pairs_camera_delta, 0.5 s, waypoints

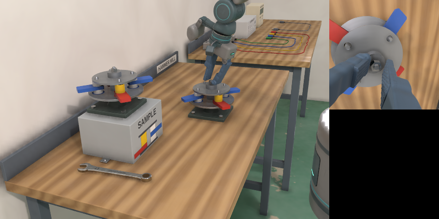R 154 -112 1271, -18 79 59, -65 -55 52, 24. Camera 530, -4 -92 -39

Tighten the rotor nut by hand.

position x=-3 y=+2 z=-5 rotation rx=-1.7 ry=-36.8 rz=-15.8
